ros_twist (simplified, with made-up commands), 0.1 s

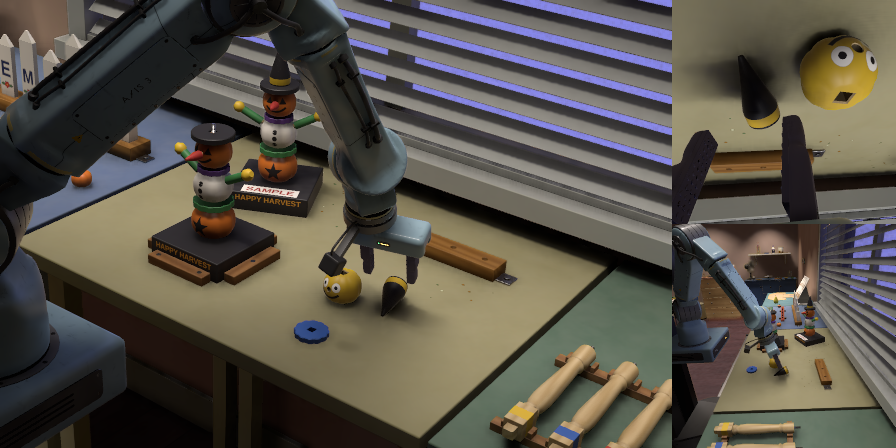R 508 -247 66, 30 8 -95, -26 97 0, 50. Camera -616 -949 817, 73 50 -46, 58 -81 5

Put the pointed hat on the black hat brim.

twist: {linear: {x: 0.048, y: 0.008, z: -0.067}, angular: {x: -0.01, y: 0.01, z: 0.02}}
gripper: {position: 0.042}
